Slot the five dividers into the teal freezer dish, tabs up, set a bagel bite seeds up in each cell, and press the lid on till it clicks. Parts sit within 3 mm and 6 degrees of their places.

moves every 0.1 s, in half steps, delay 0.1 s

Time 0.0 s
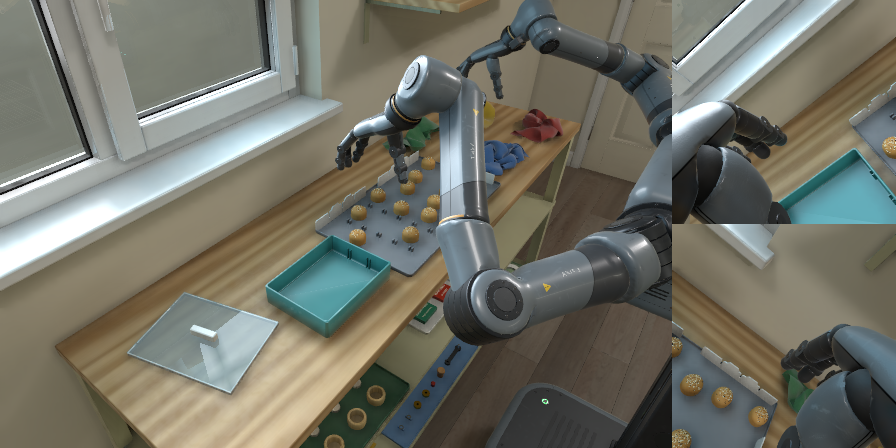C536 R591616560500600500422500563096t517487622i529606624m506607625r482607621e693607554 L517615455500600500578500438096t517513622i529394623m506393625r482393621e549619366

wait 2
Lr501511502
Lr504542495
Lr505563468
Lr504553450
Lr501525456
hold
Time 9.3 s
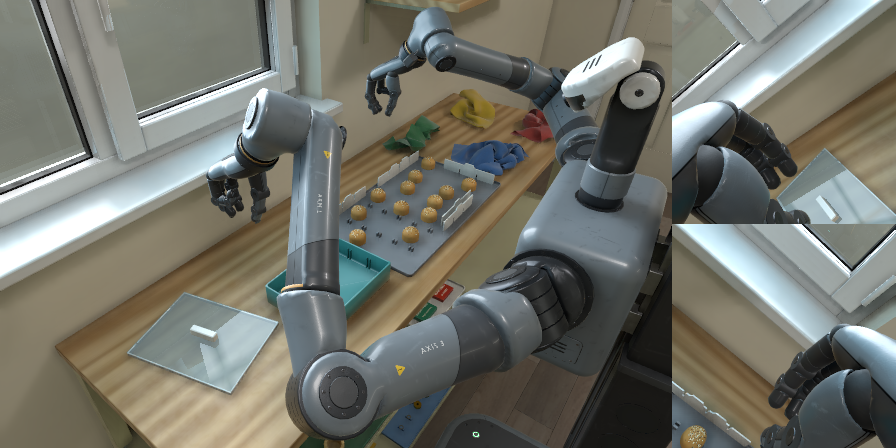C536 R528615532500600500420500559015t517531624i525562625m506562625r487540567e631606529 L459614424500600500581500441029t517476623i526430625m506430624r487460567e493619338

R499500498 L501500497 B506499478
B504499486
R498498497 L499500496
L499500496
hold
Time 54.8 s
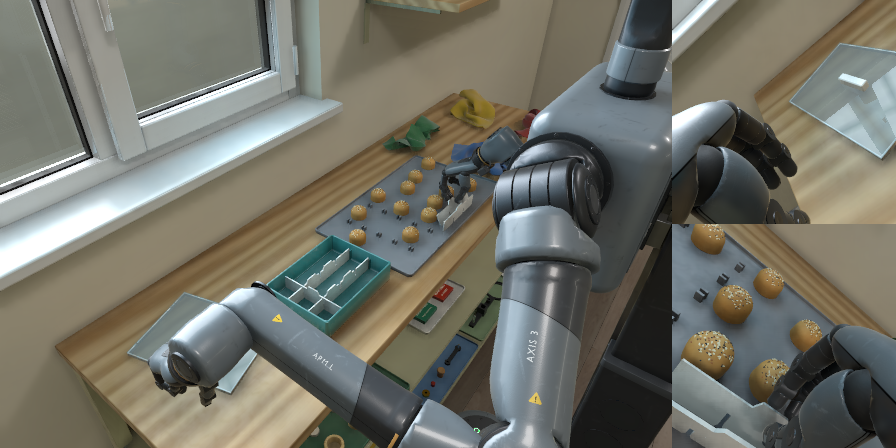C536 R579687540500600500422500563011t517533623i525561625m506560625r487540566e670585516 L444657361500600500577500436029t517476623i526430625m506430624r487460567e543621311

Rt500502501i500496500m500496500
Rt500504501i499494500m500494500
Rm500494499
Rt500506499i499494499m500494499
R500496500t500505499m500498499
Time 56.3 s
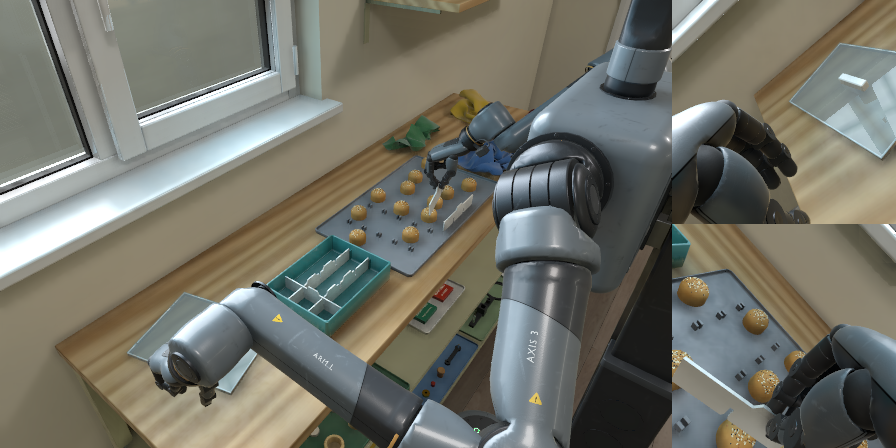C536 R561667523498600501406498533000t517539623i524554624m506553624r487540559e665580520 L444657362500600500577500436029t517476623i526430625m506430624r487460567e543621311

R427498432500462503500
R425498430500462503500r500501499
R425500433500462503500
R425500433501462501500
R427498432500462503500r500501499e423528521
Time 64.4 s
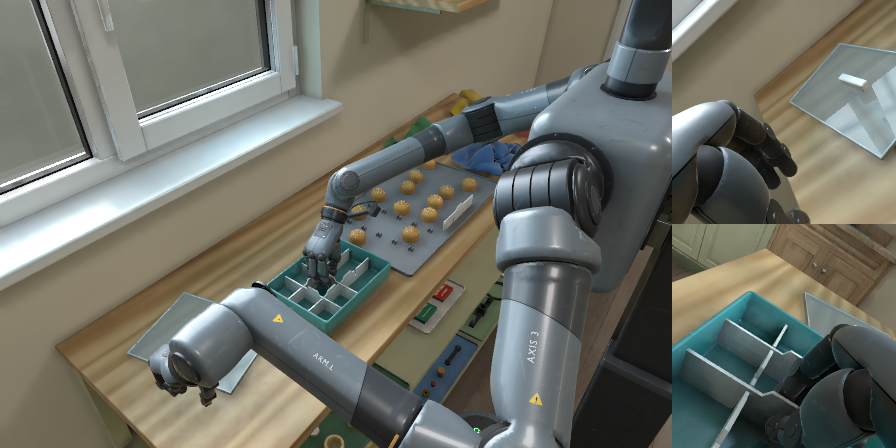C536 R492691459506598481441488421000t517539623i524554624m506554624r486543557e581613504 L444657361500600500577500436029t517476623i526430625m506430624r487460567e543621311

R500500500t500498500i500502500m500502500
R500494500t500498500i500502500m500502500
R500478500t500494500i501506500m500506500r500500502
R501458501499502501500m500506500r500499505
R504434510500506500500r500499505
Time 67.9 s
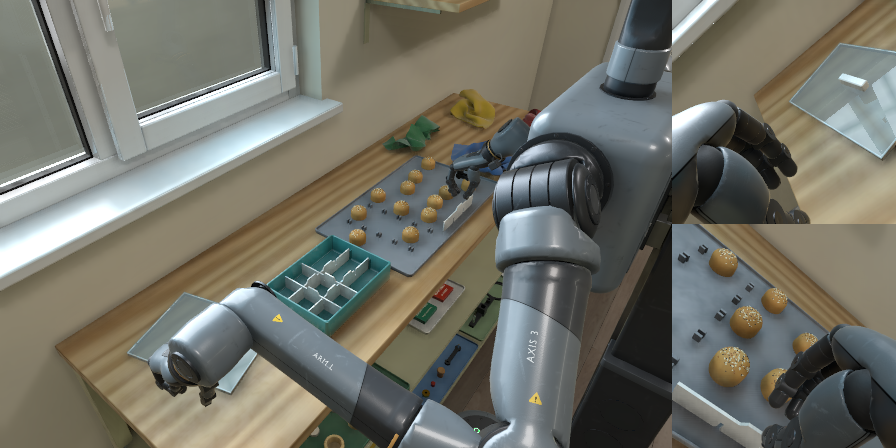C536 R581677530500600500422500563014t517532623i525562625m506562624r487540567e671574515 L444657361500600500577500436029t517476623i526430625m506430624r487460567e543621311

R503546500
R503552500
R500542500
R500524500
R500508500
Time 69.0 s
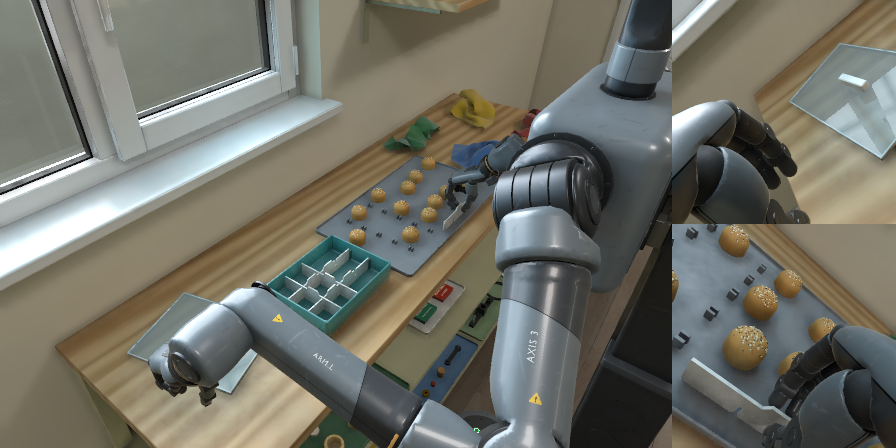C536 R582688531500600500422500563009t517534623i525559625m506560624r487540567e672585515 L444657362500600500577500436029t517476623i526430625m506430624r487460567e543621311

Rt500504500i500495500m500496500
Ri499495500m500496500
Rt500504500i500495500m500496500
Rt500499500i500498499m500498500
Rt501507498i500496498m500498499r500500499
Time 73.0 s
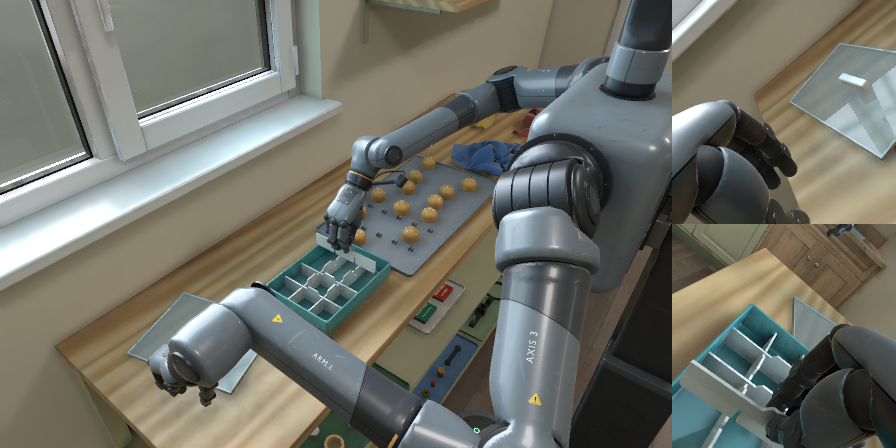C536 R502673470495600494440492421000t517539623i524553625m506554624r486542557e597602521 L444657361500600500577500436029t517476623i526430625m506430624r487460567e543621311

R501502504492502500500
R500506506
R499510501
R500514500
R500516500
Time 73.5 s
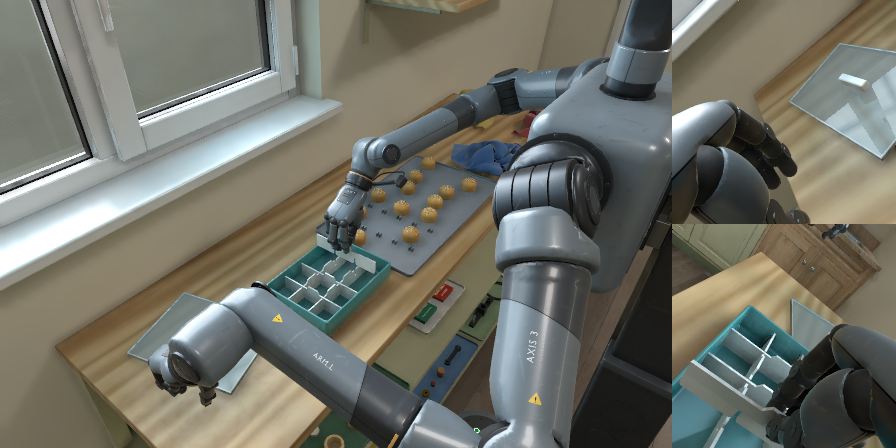C536 R502675470495599490439489421000t517539623i524553625m506554624r486542557e598604521 L444657362500600500577500436029t517476623i526430625m506430624r487460567e543621311

R500518500
R501518499e494502497
R500518500
R500520500
R501524499
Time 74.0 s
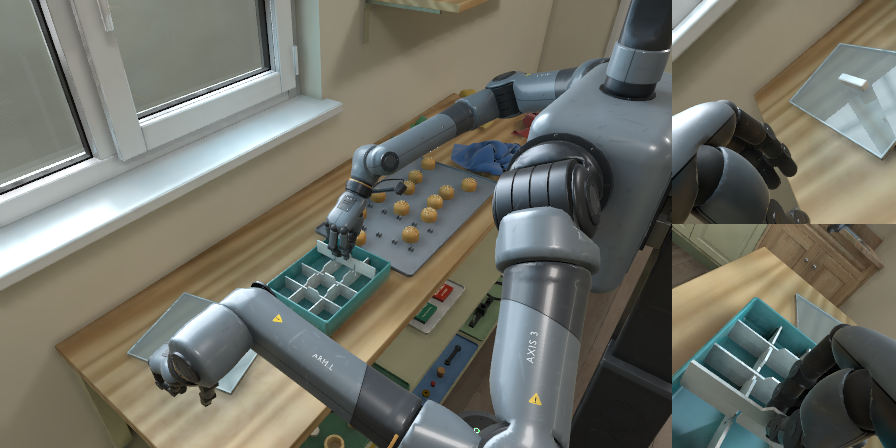C536 R502680470495599490439490422000t517539623i524553625m506554624r486542557e597606520 L444657361500600500577500436029t517476623i526430625m506430624r487460567e543621311

R501524501
R501522501
R501522499
R500520500
R500514500
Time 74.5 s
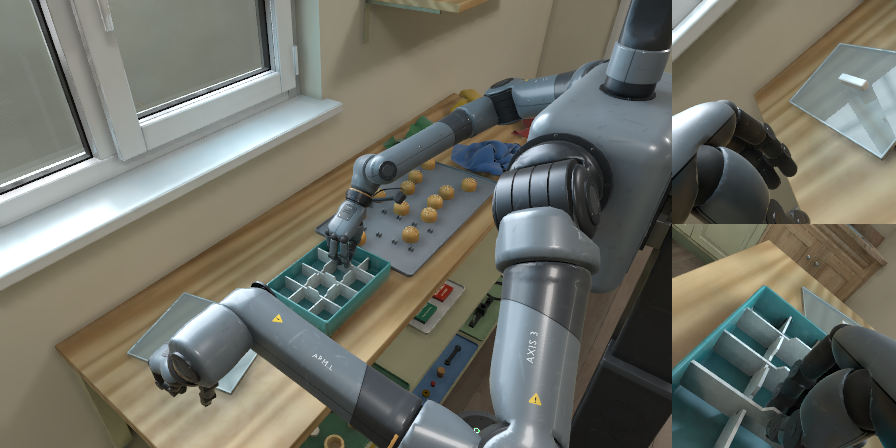C536 R502686470495599490439489421000t517539623i524553625m506554624r486542557e597609518 L444657361500600500577500436029t517476623i526430625m506430624r487460567e543621311

R500506500
hold
hold
Rt502514495i499491496m500494497
R500498500t501505499i500497499m500498499
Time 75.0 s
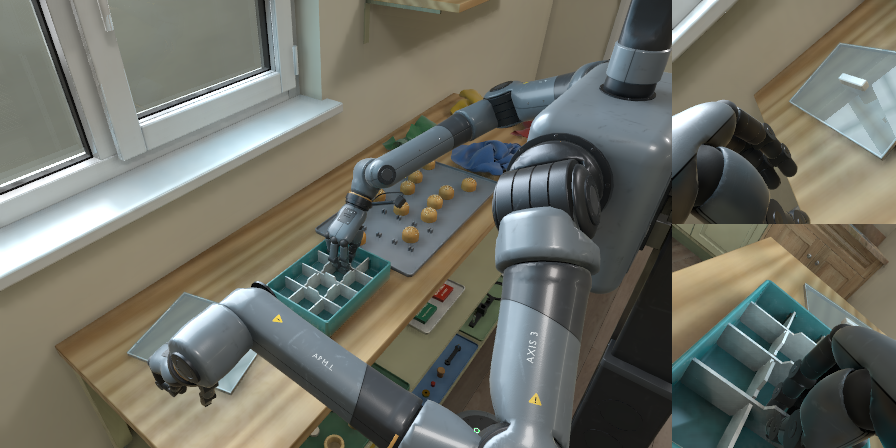C536 R502688470495599490439489422000t517539623i524553625m506554624r486542557e596609518 L444657361500600500577500436029t517476623i526430625m506430624r487460567e543621311

Rt500499500i500501500m500501500
R500496500t500499500i500501500
R500496500t500498500i500502500m500502500
R500494500t500498500i500502500m500502500
R500486500t500495500i501507500m500506500r500499502
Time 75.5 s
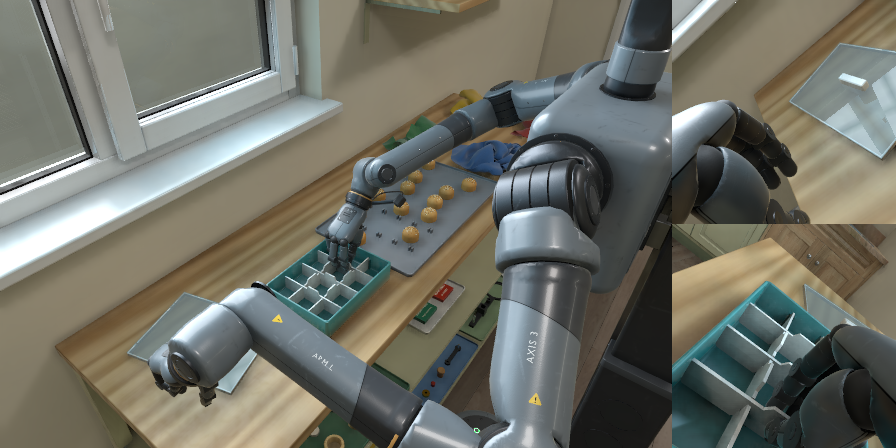C536 R502687470495599490439489422003t517536623i524556625m506556624r486542557e597609518 L444657361500600500577500436029t517476623i526430625m506430624r487460567e543621311

R500474500t500495500m500506500r500499505
R500462500r500498506
R500456500r500499506
R500458500r500499505
R501466501r500500504e501478510
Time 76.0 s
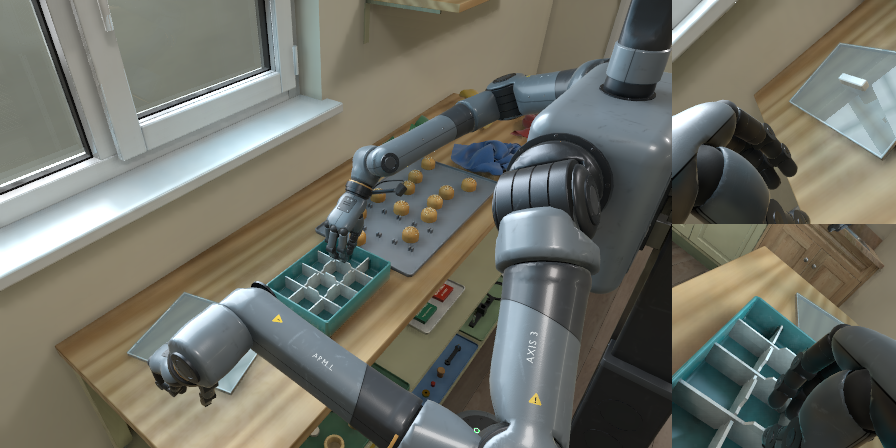C536 R502677470495599490439489422014t517532623i525562625m506562624r487540564e598605520 L444657361500600500577500436029t517476623i526430625m506430624r487460567e543621311

R500482500
hold
R500500500
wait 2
Rt500495501i501507501m500497498
Rt500482503i502520503m500487486
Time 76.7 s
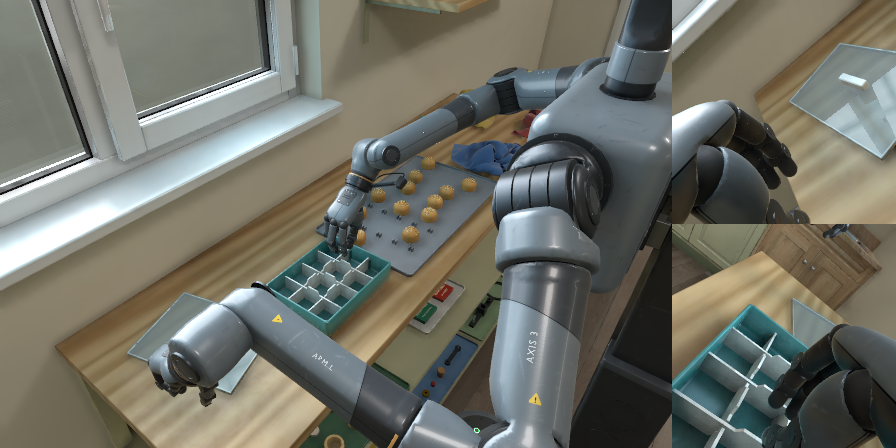C536 R502675470495599490439490422014t517531623i525562625m506562624r487540566e598603521 L444657361500600500577500436029t517476623i526430625m506430624r487460567e543621311

Rt500467501i503534501m500481468
Rt500463498i503535498m500488461
Rt500472496i502523496m500496469
Rm500499484
Rm500498494
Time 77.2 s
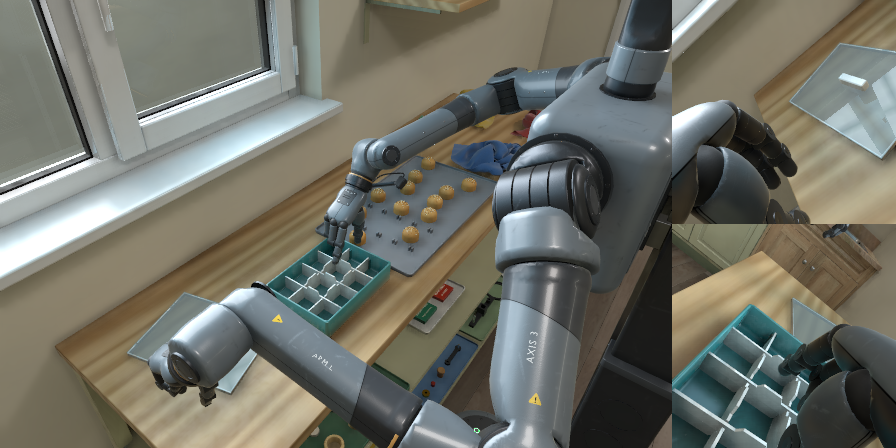C536 R502675470495599490439489422063t516493624i529601625m506544583r487540566e598603521 L444657361500600500577500436029t517476623i526430625m506430624r487460567e543621311

Rm500500496
hold
Rm500501498
hold
hold
R505500523t501508502i500498501
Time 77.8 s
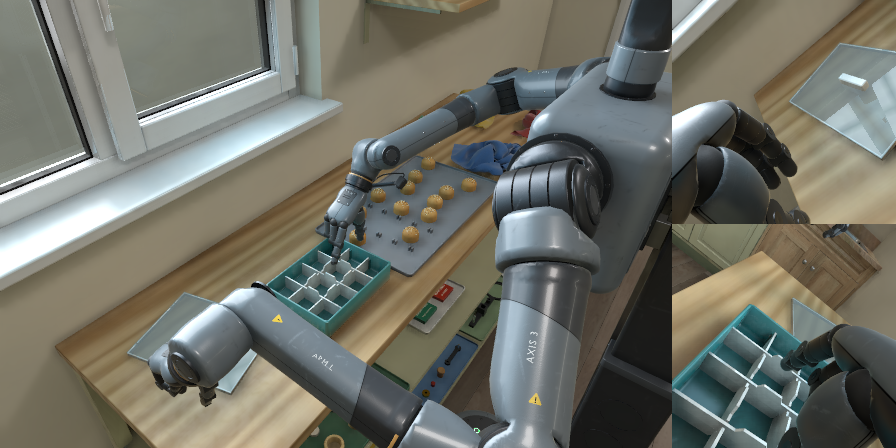C536 R502675470495599490439490422070t516488622i529605624m506544575r487540566e598603521 L444657361500600500577500436029t517476623i526430625m506430624r487460567e543621311

R509498547500502500500t500513502i499493501
R512498568501514499500t500516501i499488501
R515500577504526496500t500512500i499490500
R515500580506534497500t500510500i499493499
R513500581506536497500t500506500i499493499e536476518
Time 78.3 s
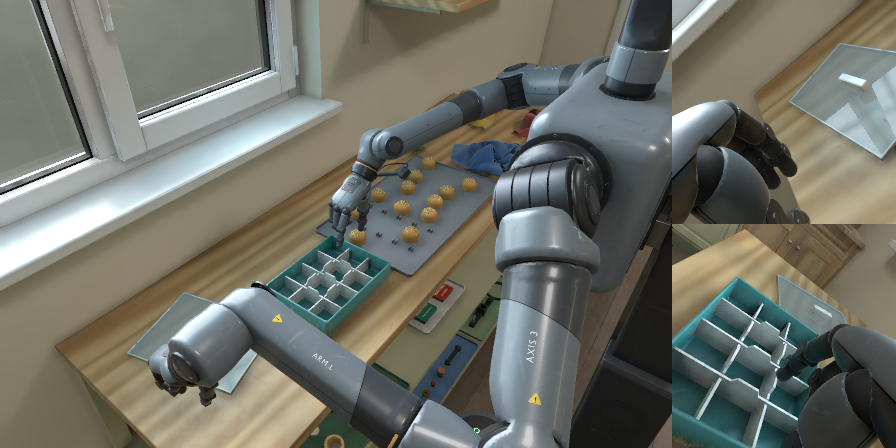C536 R505675487496600494427493432045t517506624i528591625m506544575r487540567e606600525 L444657362500600500577500436029t517476623i526430625m506430624r487460567e543621311

R513502581506534494500t500508500i499490500
R512504580506534494500t500501500i499495500
R514512573504532496500t500506500i500497500m500500499
R511518561503528497500t500499500i500499500m500499500
R507524543503522497500t500501500i500496500m500499500
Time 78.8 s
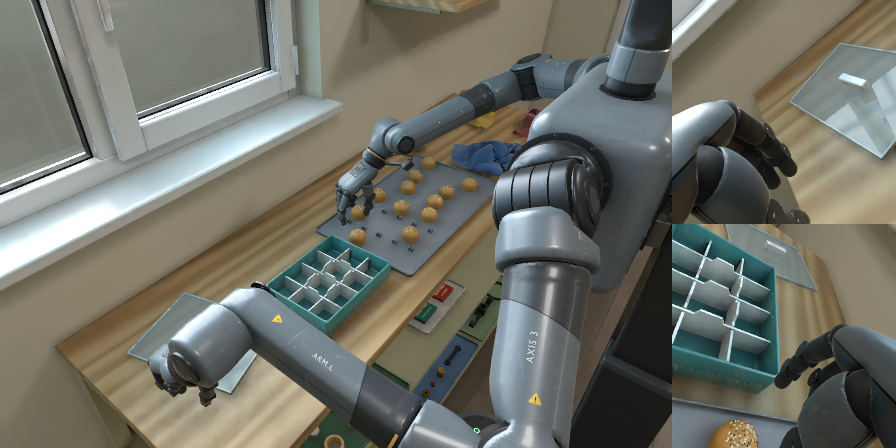C536 R509677508499600498410498457034t517513624i527583625m506544575r487540567e613597528 L444657362500600500577500436029t517476623i526430625m506430624r487460567e543621311

R504528524503518497500m500500501
R501518510t500509499i499489499m500500498r500500498
Rt500499500i500499500m500501500r500500501
Rt500507499i499493499m500500499r500500499
Rt500497500i500504500m500500501r500500501
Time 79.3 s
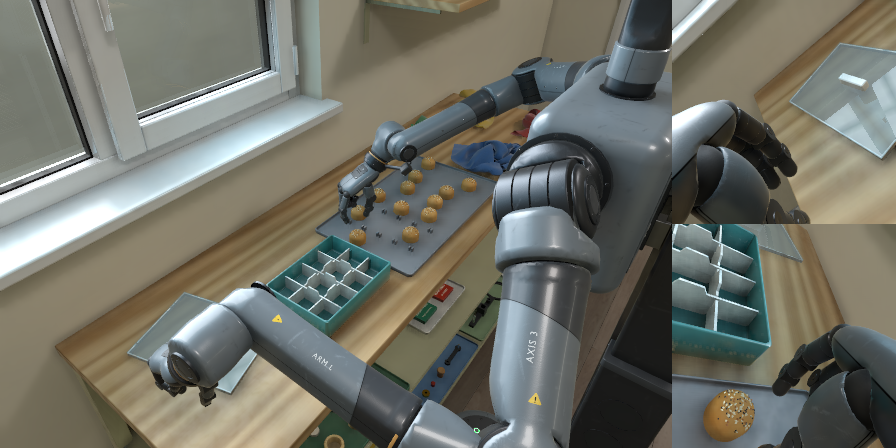C536 R509681511500600500406500465028t517515624i526576625m506544574r487540566e613599527 L444657361500600500577500436029t517476623i526430625m506430624r487460567e543621311

R501502499
R502510484
R505520470
R505532470
R503538480
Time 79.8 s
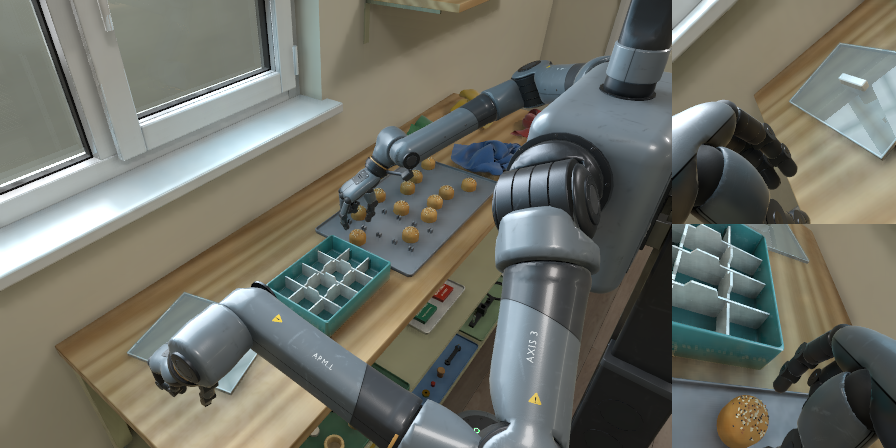C536 R510685506500600500406500465031t517514623i526579625m506544575r487540567e613602526 L444657361500600500577500436029t517476623i526430625m506430624r487460567e543621311

R502538490
R500530497e492512494
R499518501e494504497
R500506500e497500500
hold
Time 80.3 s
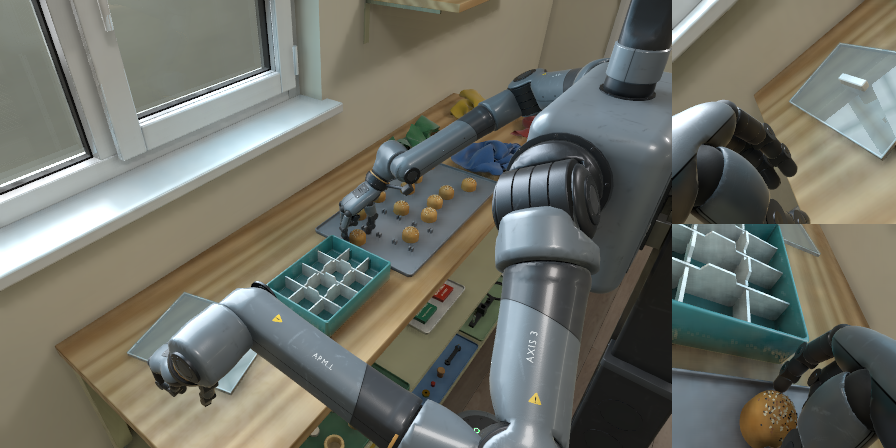C536 R510692505500600500406500465031t517514623i526579625m506544575r487540567e612605525 L444657361500600500577500436029t517476623i526430625m506430624r487460567e543621311

hold
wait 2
R499500501t500506500i499495500
R497502500
hold
R500500500t500504500i500495500
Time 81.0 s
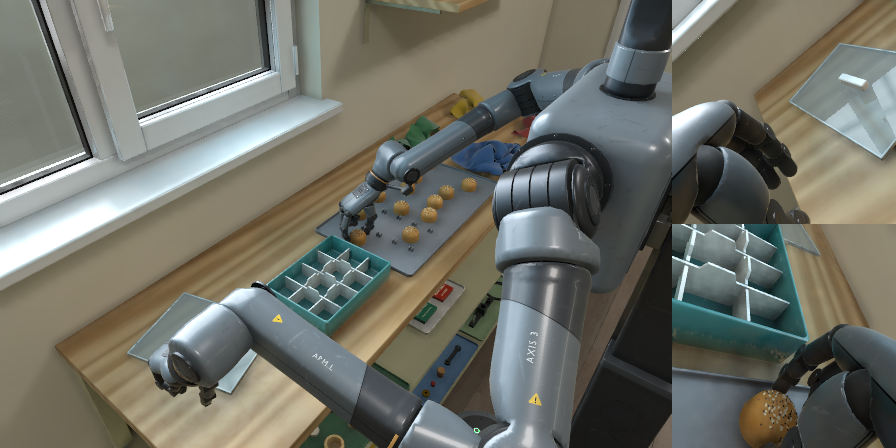C536 R510692505500600500406500465025t517518624i526575625m506544575r487540567e612605525 L444657361500600500577500436029t517476623i526430625m506430624r487460567e543621311

Rt500501500i500498500
R500496500t501504499i500495499m500500499r500500499
R500482500t501509498i499492498m500500497r500500497
R500464500t501510498i499491498
R499440496500502500500t501511498i499490498m500500497r500500497
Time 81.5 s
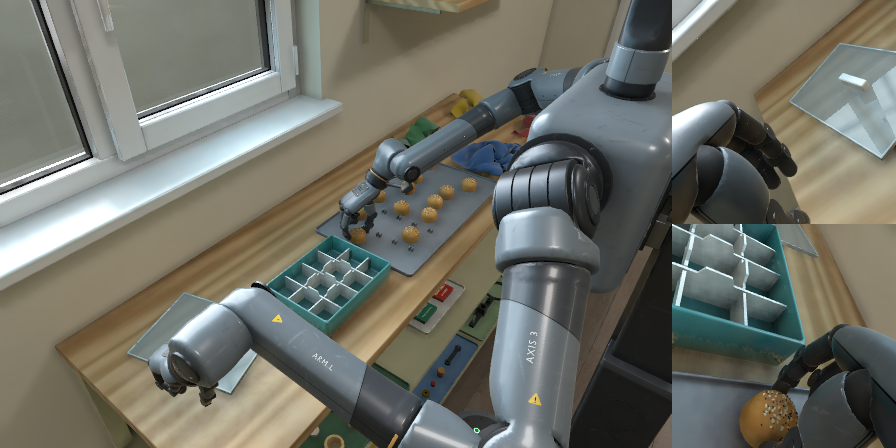C536 R510689505500600500406500465022t517520623i526573625m506544573r487540565e612605525 L444657362500600500577500436029t517476623i526430625m506430624r487460567e543621311

R498426486500506500500t501510499m500500497r500500497
R490428460500510500500m500500497r500500497
R481438433499512501500t502509499m500500497r500500497
R474462412499514501500
R473482402500514503500m500500497r500501497
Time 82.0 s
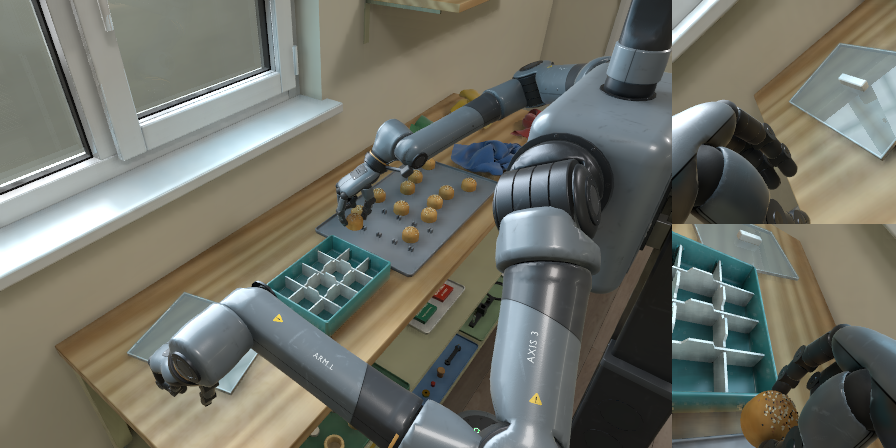C536 R507672495499600500404499472021t516521623i526572625m506544569r487540560e614601527 L444657362500600500577500436029t517476623i526430625m506430624r487460567e543621311

R474496397500514503500
R473498399500514503500e457546466
R474500397499514501500m500500497r500501498
R472500397500514503500
R473500399500514503500
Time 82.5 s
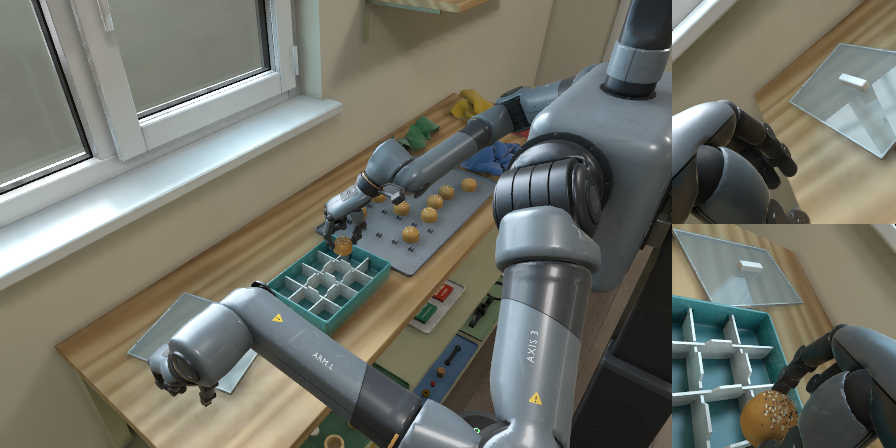C536 R500671468498600499401498485021t516521623i526572625m506544565r487542557e604613519 L444657361500600500577500436029t517476623i526430625m506430624r487460567e543621311

R473500399500514503500
R474502403500514503500e445530442
R477504409500512503500
R479508423501510501500
R485516437500508500500
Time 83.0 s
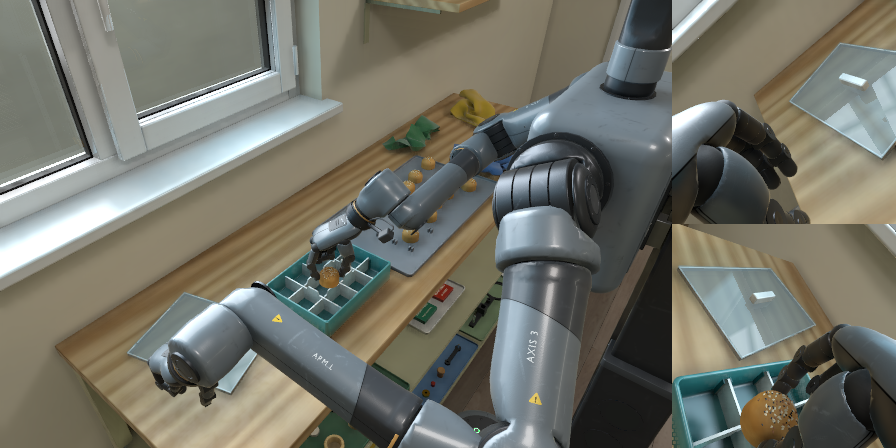C536 R493672442496600500400496498021t516521623i526572625m506544564r487542556e590623503 L444657361500600500577500436029t517476623i526430625m506430624r487460567e544621311

R490524457499508501500
R495526474500506503500
R497518489
R500506497
hold
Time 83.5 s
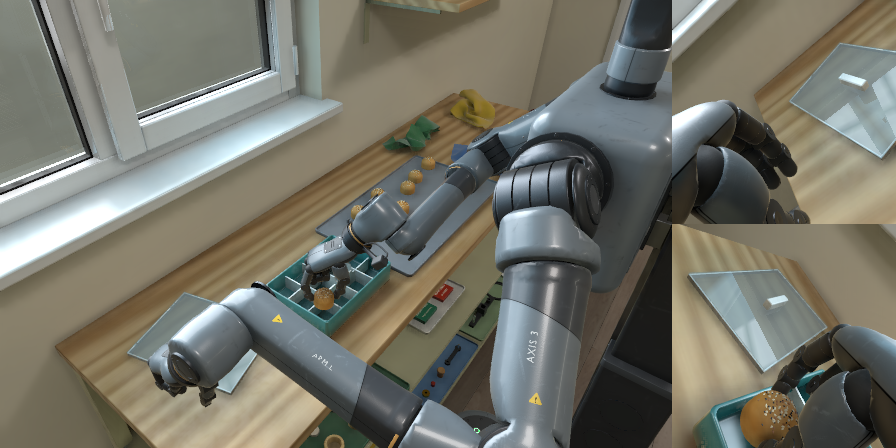C536 R490677434495600500400495503021t516521623i526572625m506544564r487542556e585627494 L444657361500600500577500436029t517476623i526430625m506430624r487460567e544621311

hold
R501516501t502508499i499492499m500501500r500501500
R504532502t502506499i499494499
R503534500t502505499i500495499r500500501
R501526499t502504499i500496499m500500501
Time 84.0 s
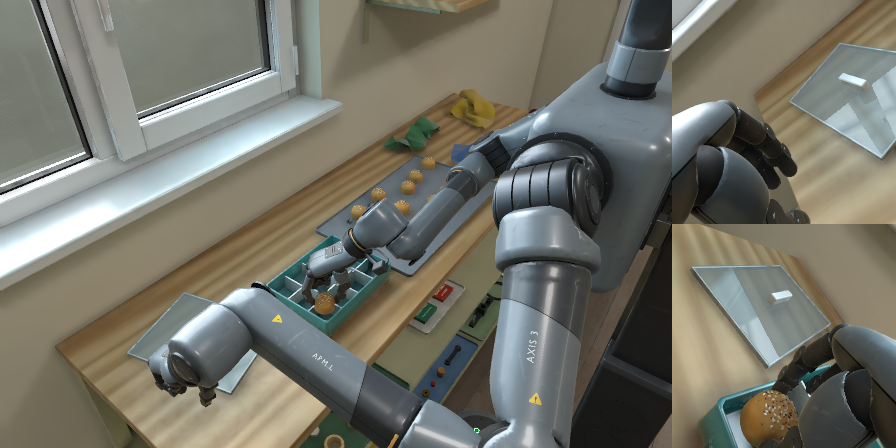C536 R491682434495600500400495503022t517520623i526572625m506545564r486543556e586629493 L444657361500600500577500436029t517476623i526430625m506430624r487460567e543621311

R500514500t501503500m500500502r500499502e497500500
Ri500497500m500500503r500499503
Rt501503500m500500503r500499503
Rt501503500m500499503
Rt501502500i500498500
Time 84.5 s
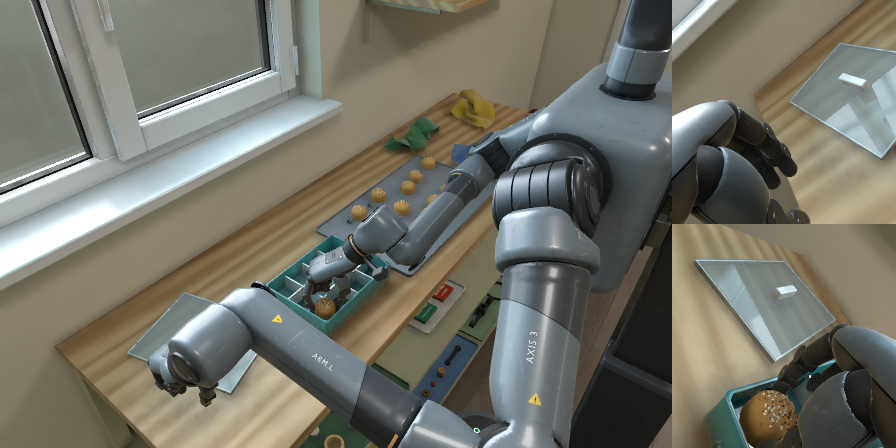C536 R491684434495600500400495503023t517519624i526573625m506544567r487541560e586629493 L444657361500600500577500436029t517476623i526430625m506430624r487460567e543621311

Rt500501500i500499500m500500499
R500498500t500499500i500501500r500500499
R500496500
Rt500498500i500502500
hold
R501494501t500498500
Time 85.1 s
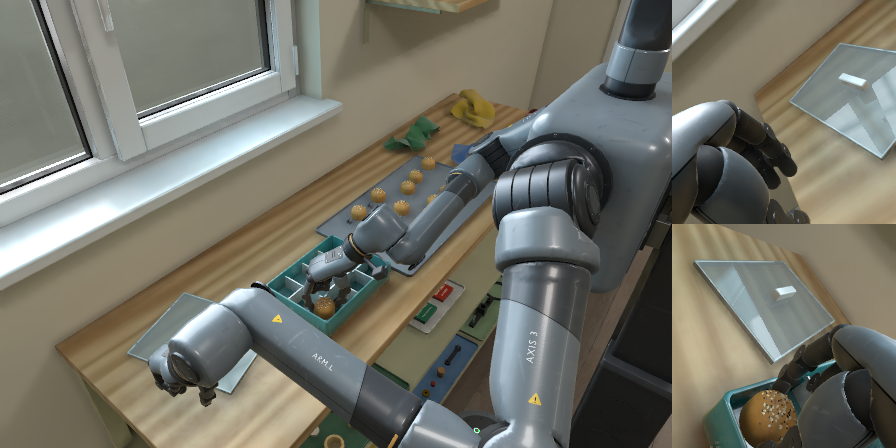C536 R491683434495600500400495503025t517518624i526575625m506544566r487541559e586629493 L444657361500600500577500436029t517476623i526430625m506430624r487460567e543621311

R501480501
R507466507500502500500m500500501r500500501
R522464529m500500504r500499504
R540470556500502497500m500500506r500499505
R553482576500504497500m500500506r500499505e558486561
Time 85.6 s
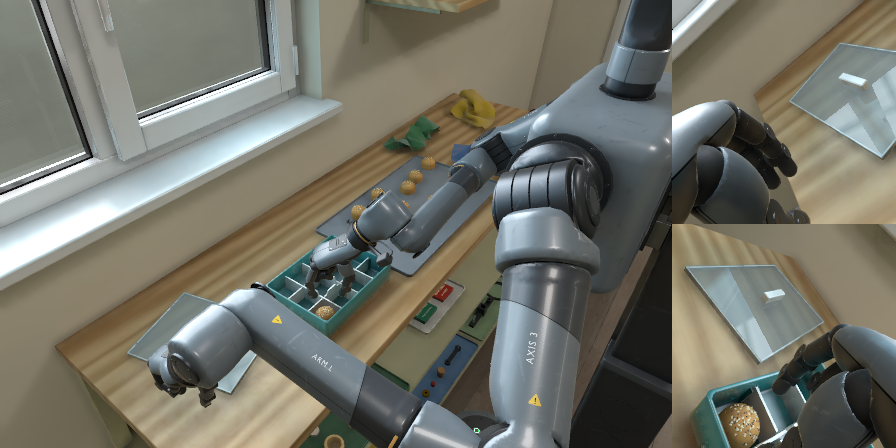C536 R494677438495600500400495504027t517517624i526576625m506544569r487541562e588628496 L444657361500600500577500436029t517476623i526430625m506430624r487460567e543621311

R561492585499504499500m500500504e569484564
R563498587499504499500m500500503r500500502e576484560
R563502587500504497500e581480553
R563500587500504497500r500500501e581474547
R563502587500504497500e582470543
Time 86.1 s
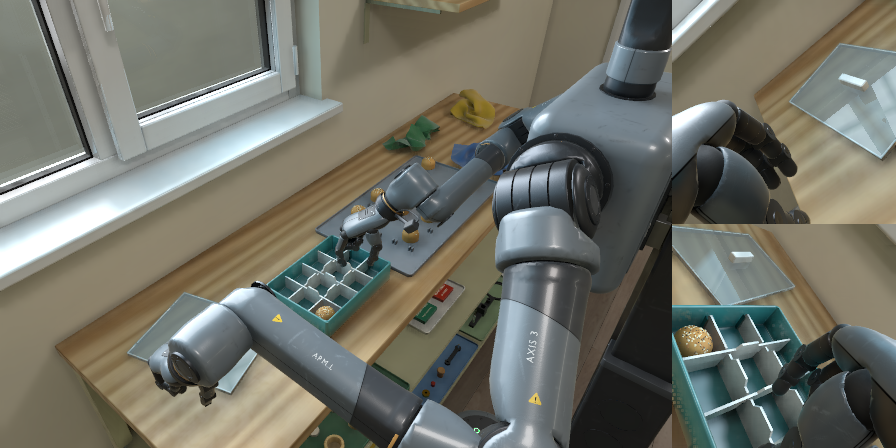C536 R510675461496600500400496507027t517517624i526576625m506544575r487540566e607624512 L444657362500600500577500436029t517476623i526430625m506430624r487460567e543621311

R563502587500504497500e582464538
R561500588500504497500e581458533
R563500587500504497500e581452528
R563500587500504497500e579448522
R563500587500504497500e576444516
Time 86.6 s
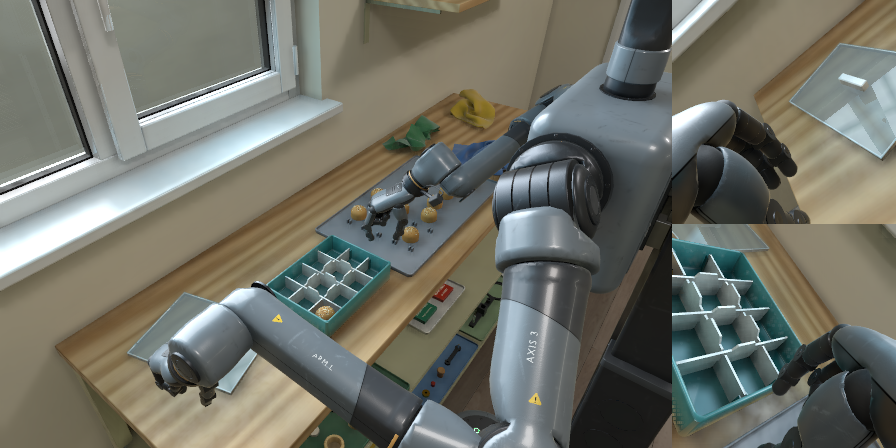C536 R528675486498600500401498511027t517517624i526576625m506544575r487540566e634611523 L444657361500600500577500436029t517476623i526430625m506430624r487460567e543621311

R563502587500506497500e572442512
R560502584
R555506578499504499500
R546512566
R540520553500502497500
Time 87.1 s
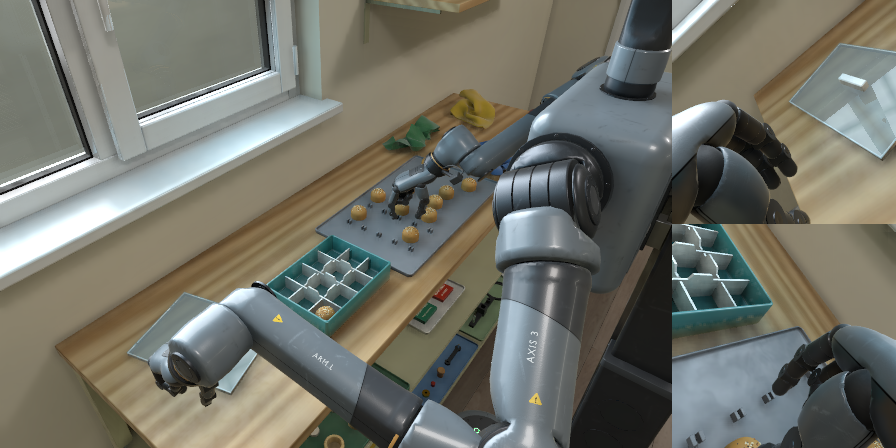C536 R544676508499600500401499515027t517517624i526576625m506544575r487540566e650597525 L444657361500600500577500436029t517476623i526430625m506430624r487460567e543621311

R527524537501502499500
R515528522
R507518510500502500500
hold
hold
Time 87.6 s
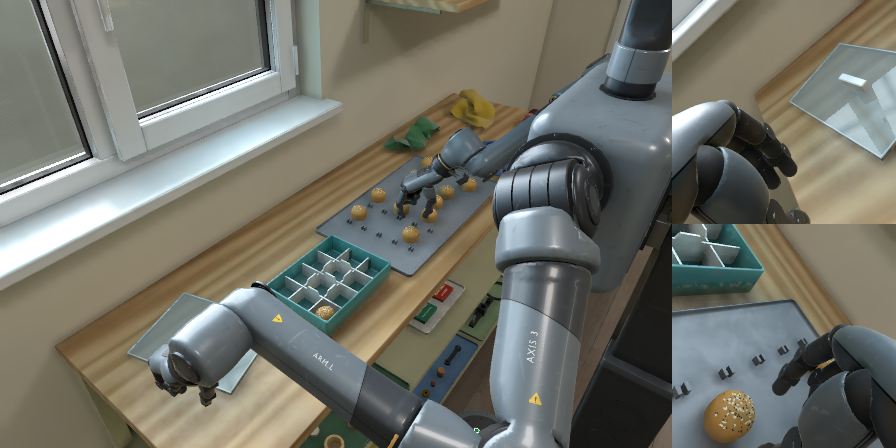C536 R548681513500600500401500517027t517517624i526576625m506544575r487540566e653596524 L444657361500600500577500436029t517476623i526430625m506430624r487460567e543621311

hold
R493508484t500497500i500503500
R489520471
R491532473
R493538481
R497538491
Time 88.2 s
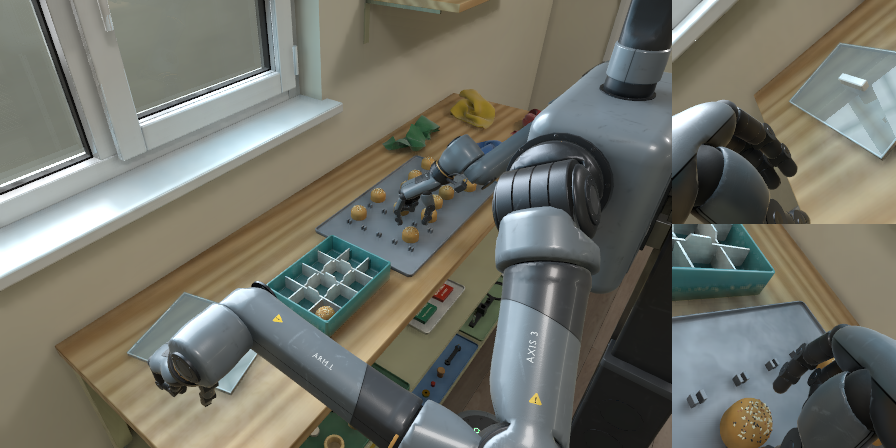C536 R546685509500600500401500517030t517514624i526578625m506544575r487540566e651602523 L444657361500600500577500436029t517476623i526430625m506430624r487460567e543621311

R500530497
R501518499
hold
hold
hold
